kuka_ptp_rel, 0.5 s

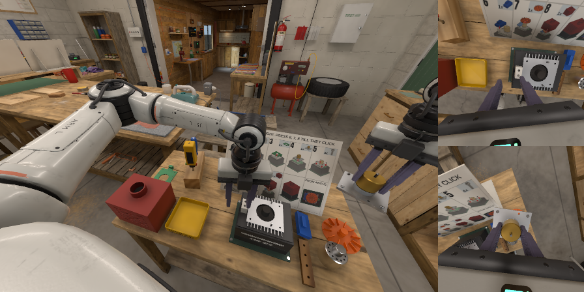R joints 111 25 -116 63 -66 85 -129, 586 -212 239, 0 -1 -100, -32 -95 1, 49. L joints 97 33 -98 112 -86 84 -77, 398 108 160, -1 1 -100, 42 -91 -1, 50. Torso joints 395. Base. Camera 147 41 577, 70 38 -61, 47 -88 0

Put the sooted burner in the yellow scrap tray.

R: PTP_REL {A1 0.07, A2 -0.05, A3 0.01, A4 0.03, A5 0.01, A6 0.05, A7 0.08}
R: GRIP(39.4)
L: PTP_REL {A1 -1.76, A2 -15.44, A3 0.55, A4 -16.55, A5 0.78, A6 -0.16, A7 -13.01}
